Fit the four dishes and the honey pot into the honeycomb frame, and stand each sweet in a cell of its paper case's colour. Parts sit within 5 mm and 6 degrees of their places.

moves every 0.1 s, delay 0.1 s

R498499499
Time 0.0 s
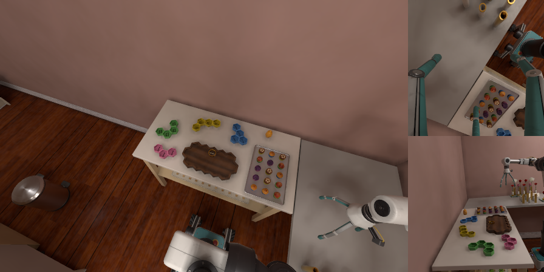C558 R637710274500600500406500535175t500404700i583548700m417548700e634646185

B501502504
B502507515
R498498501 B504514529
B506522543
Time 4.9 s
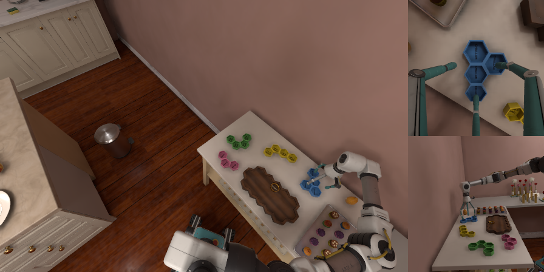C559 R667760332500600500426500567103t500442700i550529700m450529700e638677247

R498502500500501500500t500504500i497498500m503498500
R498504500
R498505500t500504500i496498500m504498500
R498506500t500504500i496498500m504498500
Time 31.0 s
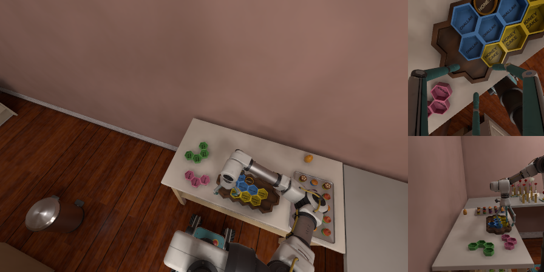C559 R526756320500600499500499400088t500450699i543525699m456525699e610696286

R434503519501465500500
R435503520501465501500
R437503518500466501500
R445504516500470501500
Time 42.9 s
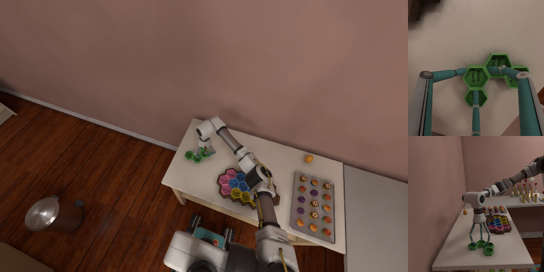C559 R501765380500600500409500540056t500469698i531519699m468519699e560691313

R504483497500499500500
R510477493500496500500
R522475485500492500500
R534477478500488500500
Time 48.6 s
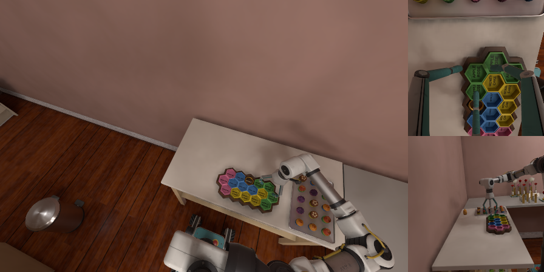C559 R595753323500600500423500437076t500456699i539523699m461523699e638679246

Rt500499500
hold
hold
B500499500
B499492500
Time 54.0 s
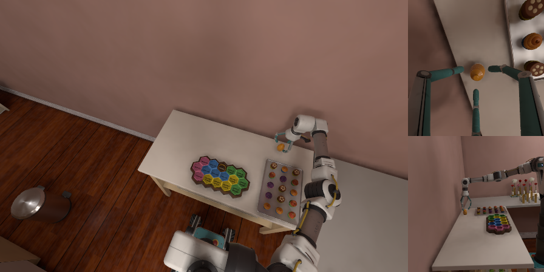C559 R628755390504599511409509459064t500463699i533519699m466520699e612676293

R499512499t500505500i496498500m504497500
R499511498t500505500i496498500m505498500
R499508499t500505500i496498500m505498500
R498505499t500505500i496497500m505498500
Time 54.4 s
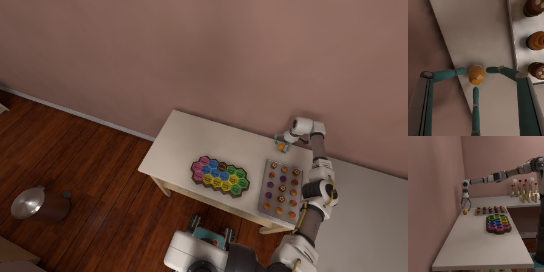C559 R628759390504599511409509459053t500468699i529517700m470517700e611678293

Rt500505500i496497500m504497500
Rt500505500i496497500m504497500
R499499499t500505500i495498500m504497500
Rt500499500i495498500m504498500
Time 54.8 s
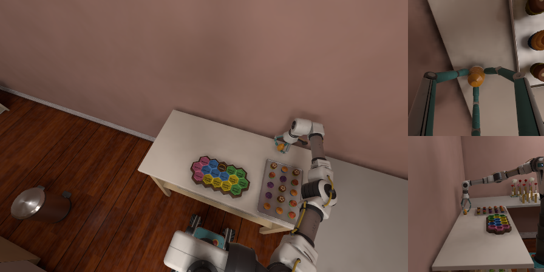C559 R628761390505599511409509459041t500474699i524514700m476514700e611679293

Rt500501500i498499500m501499500
Rt500505499i494496498m507496498
Rt500511497i489493496m512494496
Rt500512497i485492495m515492495
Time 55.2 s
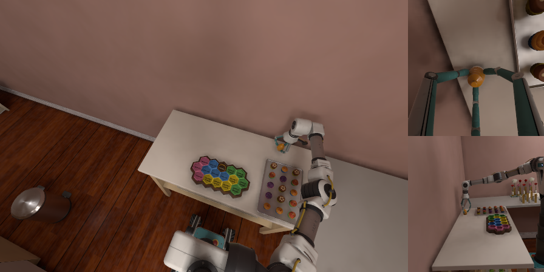C559 R628761390505599511409509459039t500475700i523513700m477512700e611679293

hold
R498497498
R498494498
R497491498
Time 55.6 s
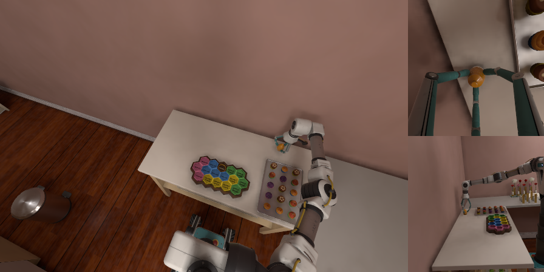C559 R628761390505599511409509459036t500477699i522513699m478512699e611679293

R491485496501501500500
R481482493
R466482487500503500500
R452485482500504500500
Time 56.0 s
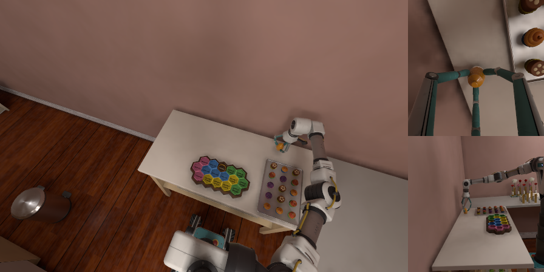C559 R624757389505599512409509460036t500477699i522513699m478512699e614678291

R442488479500504500500
R439490477500504500500
R437492477499504501500
R437493477499505501500
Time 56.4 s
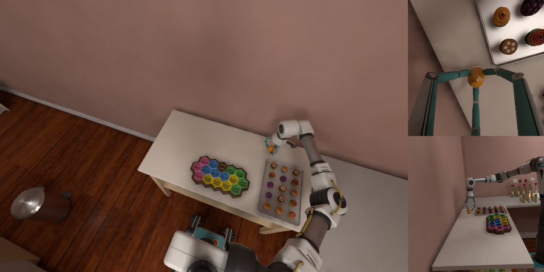C559 R605753382506599512407510465036t500477699i522513699m478512699e618680286

R437494478499505501500
R437494477499505500500
R437494477499504500500
R437494477500504500500
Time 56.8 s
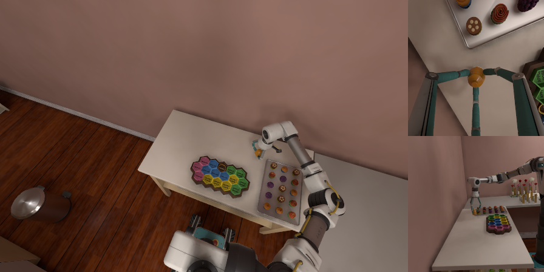C559 R583752374506599511405509471036t500477699i522513699m478512699e618682285

R437494477500504501500
R437494477500505501500
R437494477499505500500
R437494478499505500500i486493496m515493496
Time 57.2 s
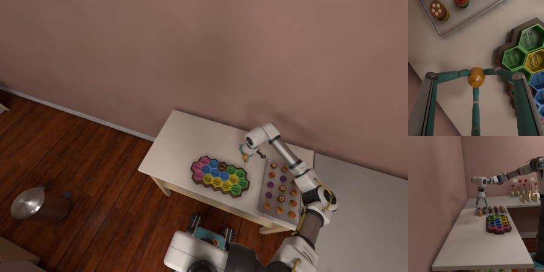C559 R559750365507599511403509477036t500477699i522513699m478512699e612685290

R437495477499504500500
R438496478500504500500
R442498479500504500500
R448499481500504500500
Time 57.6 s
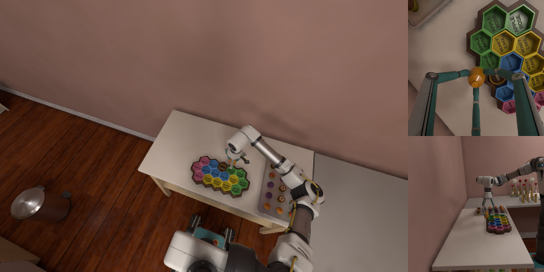C559 R541749359507599510402509481036t500477699i522513699m478513699e605687295

R461501485
R475502490500502501500
R488502495
hold
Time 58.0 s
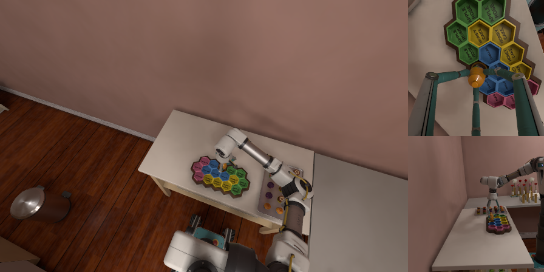C559 R529750354507599510402509484036t500477699i522513699m478513699e598690300

Ri485494496m515492495
hold
hold
R499500500
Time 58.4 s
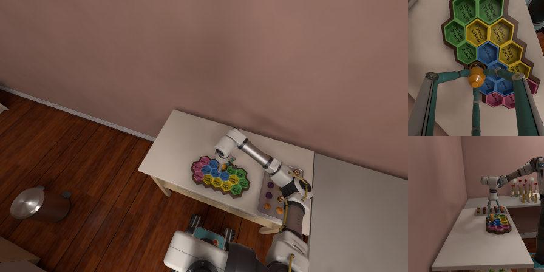C559 R528750354507599510402508485036t500478699i521514699m478513699e598691300

R500502500
R500506500
R501509500
R500511499
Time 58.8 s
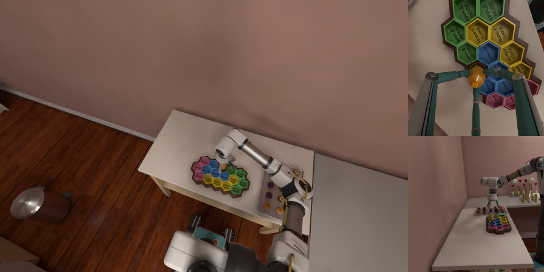C559 R528751354507599510402508485036t500478699i521514699m478513699e598691299

R500511499
R499510499
R499508500
R499506500
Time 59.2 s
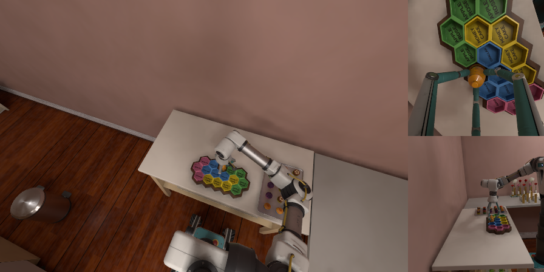C559 R528756354507599510402508485036t500478699i521514699m478513699e598693298

R499504500
hold
R499500500500500499500
hold
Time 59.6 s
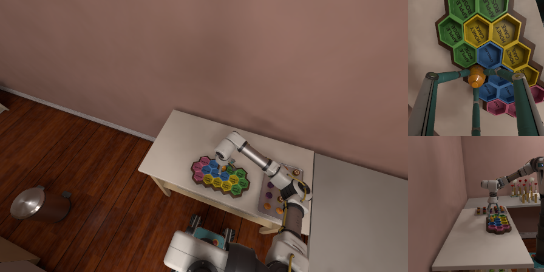C559 R528757354507599510402508485036t500478699i522514699m478513699e597694298

hold
Rt500507498i490494497m512495497
R498498499t500502499i496498499m504498499
Rt500499500i500501500m499500500
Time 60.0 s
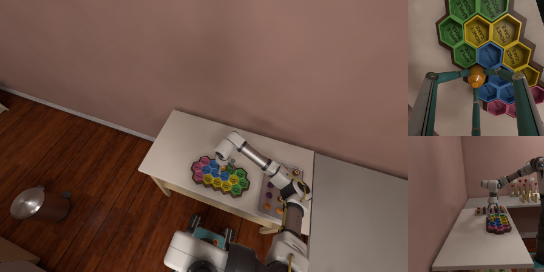C559 R529757354507599510402509485037t500478699i522514699m478513699e597694298

R498497499t500499500i501501500m499500500
R499494499t500498500i501501500m498501500
R499489500t500498500i502501500m498501500
R499479500t500493500i505502500m495503500
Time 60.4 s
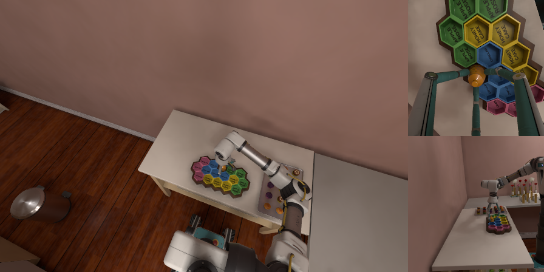C559 R528756354507599510402509485041t500475699i523515700m476514700e597693298

R499470499t500488500i509505500m491505500
R502468496i508503500m493504500e508479505
R507472491499500501500t500494500e515475501
R519482482498500501500e526481490
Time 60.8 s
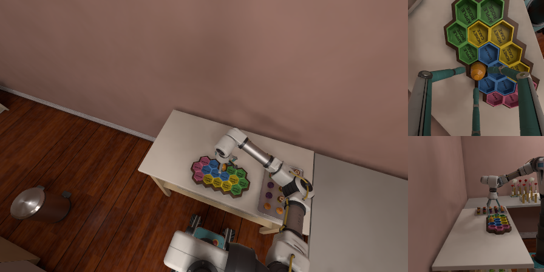C559 R529747353507599510402509484061t500464699i532519700m468519700e598689300

R531491472497500502500
R540500461497500502500
R546503456497500502500
R548506454497500502500
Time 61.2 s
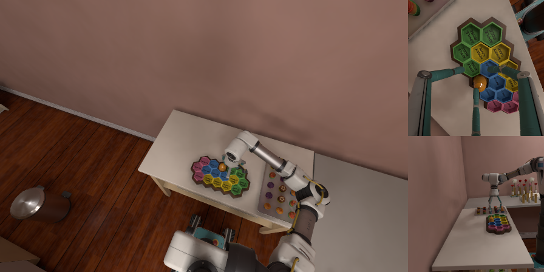C559 R540744343505600508401506484062t500463699i533519700m468519700e609685293

R548506454496500502500
R548507454496500502500
R548507454496500501500
R548508454497500501500
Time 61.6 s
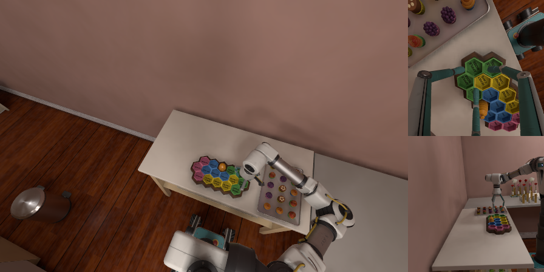C559 R557747327502600504401503484062t500463699i533519700m468519700e625685275

R548508454497500501500
R547509454497500502500
R547509454
R544509457
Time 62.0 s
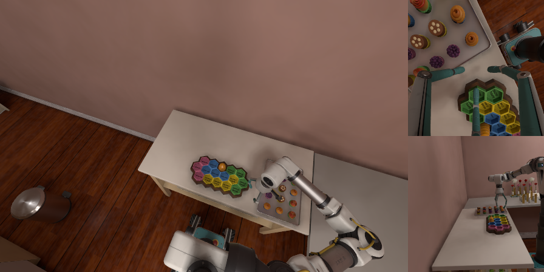C559 R574750311500600501401500484062t500463699i533519700m468519700e636682252

R539509462
R527510472
R516510483
R506507492
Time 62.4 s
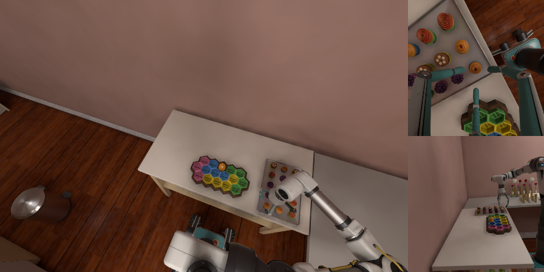C558 R586754300500600501401500484062t500463699i533519700m468519700e641676231

hold
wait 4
R499499500
R499499501
hold
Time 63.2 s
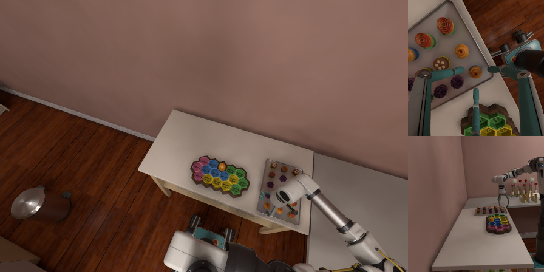C559 R587756298500600500401500484062t500463699i533519700m468519700e641676228

hold
hold
hold
R499504499t500504500i496497500m504497500
R499510499
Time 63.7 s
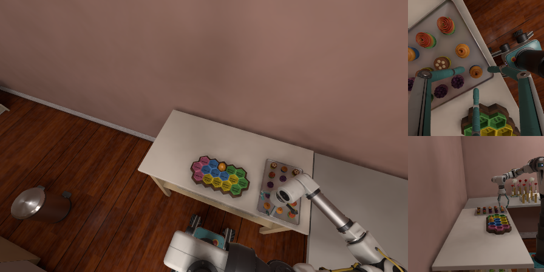C559 R588756299500600500401500484062t500463699i533519700m468519700e641676229

R499515498t500504500i496498500m504497500
R499515499t500504500i495498500m505497500
R499513499t500504500i495498500m505497500
R499509500t500504500i495497500m505497500
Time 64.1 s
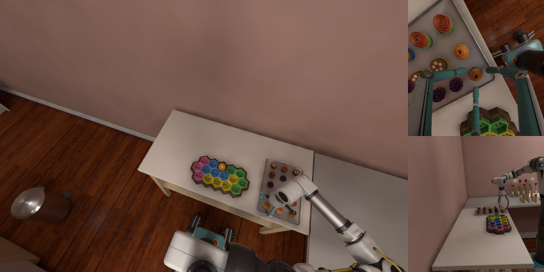C559 R588760298500600500401500484052t500468699i528516700m472516700e641677228

Rt500504500i496497500m505497500
Rt500504500i496497500m505498500
R498500499t500504500i496497500m505498500
Rt500504500i495498500m505497500
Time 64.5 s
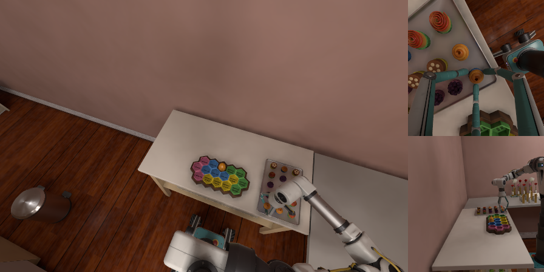C559 R588763298500600500401500484038t500474699i522512700m479512700e641678228

Rt500501500i498499499m502499499
Rt500503499i494497498m506497498
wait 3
R499498500
R499495500
R498490501
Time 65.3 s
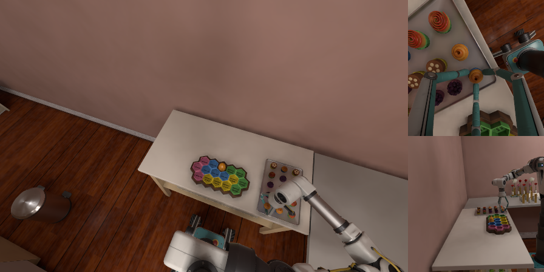C559 R588763298500600500401500484035t500475699i521512699m481511699e641678228

R491483504
R481477510
R466477520
R454480528
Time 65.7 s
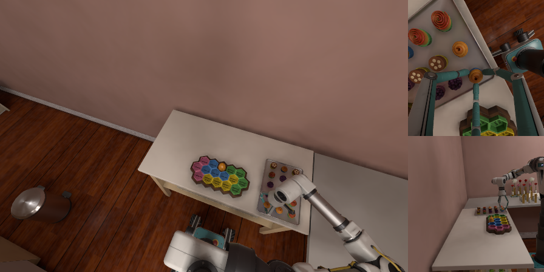C558 R585758300500600500401500484034t500475699i520511699m481511699e641678231

R444485533
R441489535e475520568
R440492535
R441494535
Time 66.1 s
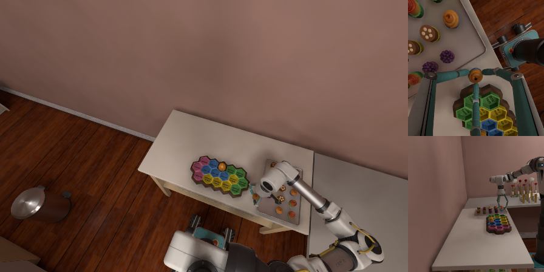C559 R565752312500600500401500484034t500475699i520511699m481511699e632687259

R441496535
R440497535
R440497535
R440496535
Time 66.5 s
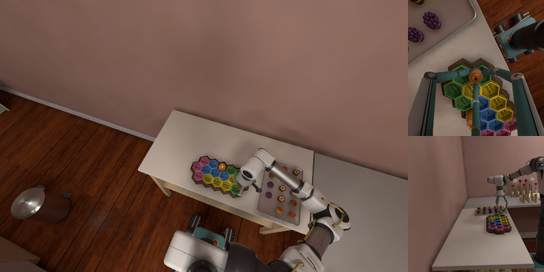C559 R545751324500600500401500484034t500475699i520511699m481511699e617692281

R441496535e453500549
R441496535e454488548
R441497535i496497499m504497499e453485545
R441498535e450488539
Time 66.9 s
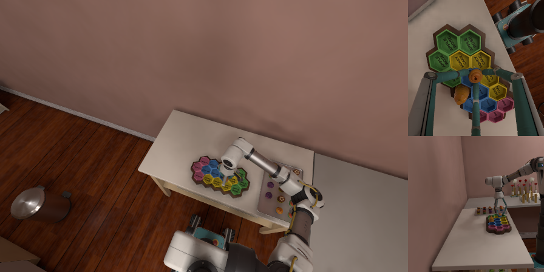C559 R528750335500600499401500484034t500475699i520511699m481511699e604692294

R444501532
R450504529
R464510521
R478516513
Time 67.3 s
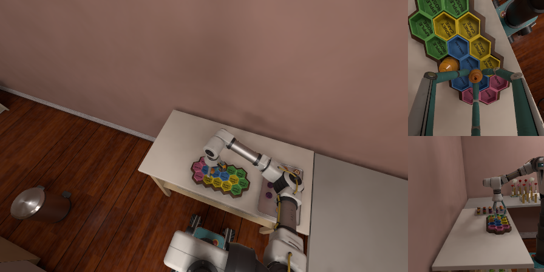C559 R509751347500600499401500484034t500475699i520511699m481510699e587689306

R490519505
R496517501
R498512499
R499508499
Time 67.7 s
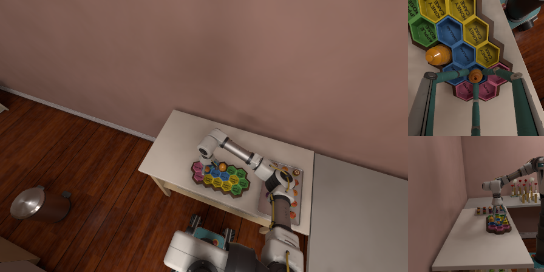C559 R504757350500600500401500484034t500475699i520511699m481510699e582691308

R499504500
hold
hold
R499500500i497499499m503498499
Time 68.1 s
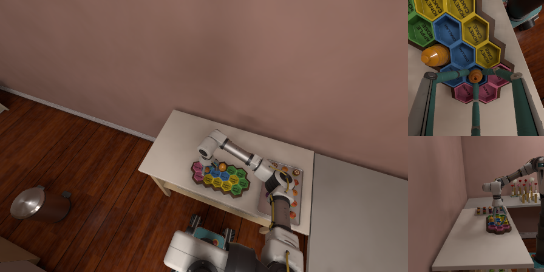C559 R504759350500600500401500484033t500475699i520510699m481510699e582692308

Rt500501500i499500500m501499500
Rt500499500i501500500m499500500
R499499500t500498500i501501500m499501500
R499496500t500497500i502501500m498501500
R499491500t500496500i503502500m497502500
R499482499t500493500i507504500m493504500
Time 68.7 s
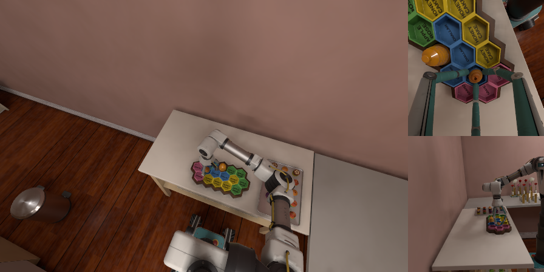C559 R504758350500600500401500484036t500474699i522511699m480511699e582692308

R501476498t500488500i510507500m488507500
R511477494t500491501i509506500
R523484489t500495501
R539491483m498502500
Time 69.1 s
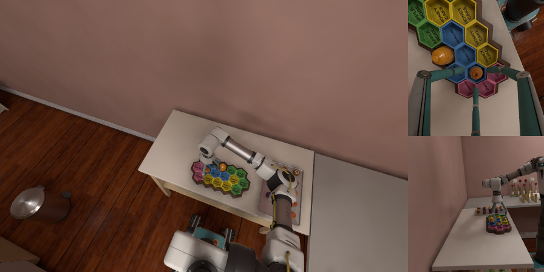C559 R506751349500600500401500484061t500462699i532518699m468518699e583689308

R550495479
R557498476
R559500475
R559502474
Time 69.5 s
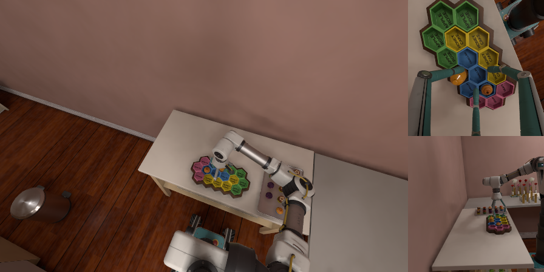C559 R526750341499600501401500484062t500462700i533518699m468519699e603688297

R558502474
R558502474
R558502475
R559502475
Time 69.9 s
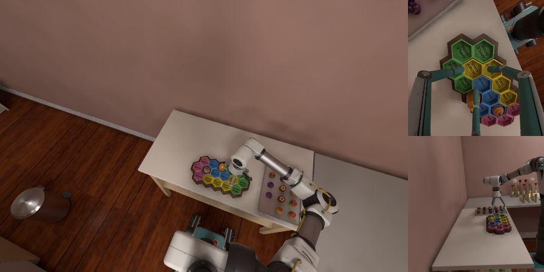C559 R544751334500600501401500484062t500462700i533518699m468519699e615688286

R559503475
R559503475
R559502475
R559502475
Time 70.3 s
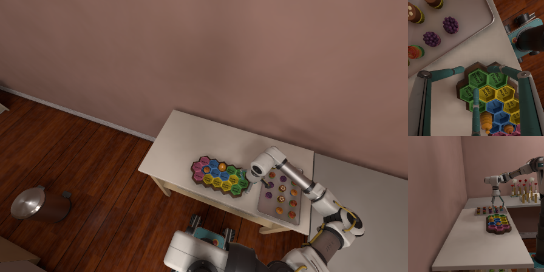C559 R567752324500600500401500484062t500462700i533518699m468519699e632684263

R558503475
R554504476
R548505479
R535505484
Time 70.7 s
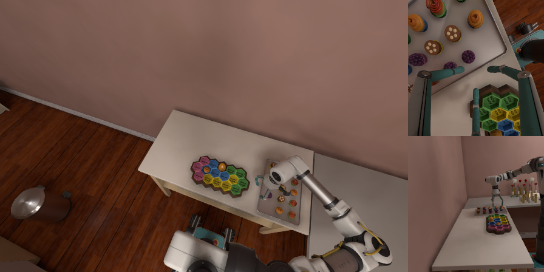C559 R587754316500600500401500484062t500462700i533518699m468519699e639679244

R523505490
R511503495
hold
hold
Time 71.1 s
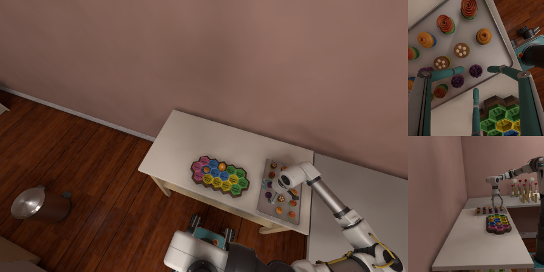C559 R593756314500600500401500484062t500462700i533518699m468519699e640677239

hold
R499504499t500503500i498499500m502499500
R499509498t500505500i496498500m504497500
R499513498t500505500
R499514499t500505500i496498500m504498500
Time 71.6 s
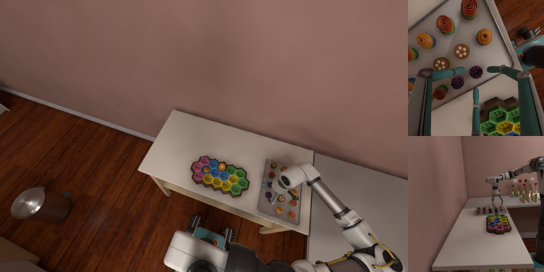C559 R593757313500600500401500484058t500465700i531518699m469518699e640678238

R498512500t500505500i496498500m504498500
R498509500t500505500m504498500e500500500
Rt500505500i496498500m504498500
R499501499t500505500i496498500m504498500
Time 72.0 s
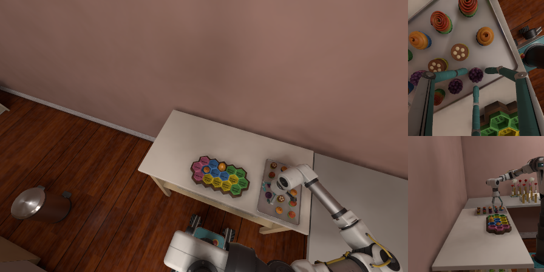C559 R593762313500600500401500484046t500472700i526515699m475515699e640679239

Rt500505500m504498500
Rt500505500i497498500m504497500
Rt500505500i497498500m504497500
Rt500505500i497498500m504498500
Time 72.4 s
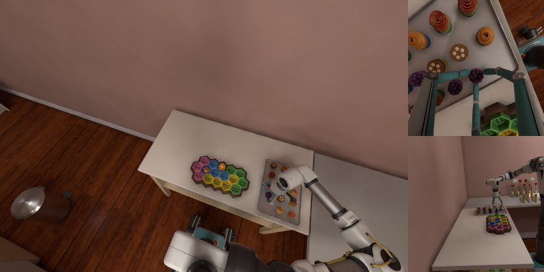C559 R593762313500600500401500484036t500477700i522513699m479512699e640678239

Rt500501500i497498501m499500500
Rt500504498i496498499m504497498
Rt500504498i495497498m506496498
R499498500t500505498m507496498
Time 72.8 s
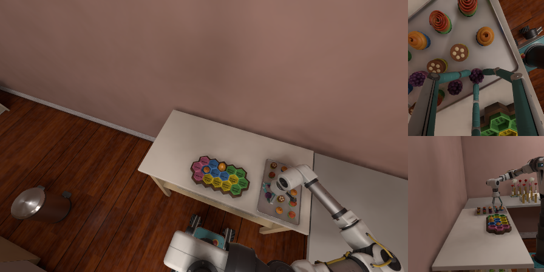C559 R593762313500600500401500484032t500480699i520512699m480512699e640678238

R499495500
R497490501
R488483504t500504500i495497499
R477479509
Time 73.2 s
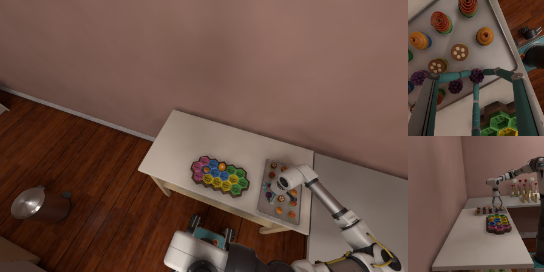C559 R593761313500600500401500484032t500480699i521512699m480512699e640678239

R461478515
R448480520
R439483523
R436486525
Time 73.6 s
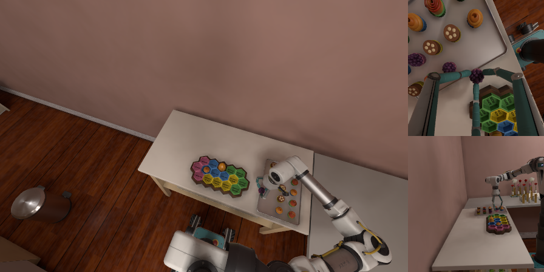C559 R579754319500600500401500484032t500480700i520512699m480512699e637680249

R435488525e471510559
R435489525e467507559
R435490525
R435490525
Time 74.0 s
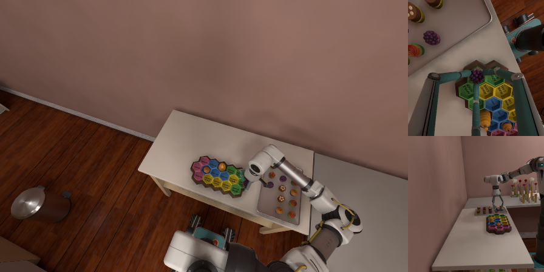C559 R554749329500600500401500484032t500480700i520512699m480512699e624685276

R436491525
R436491525
R436491525
R435491525
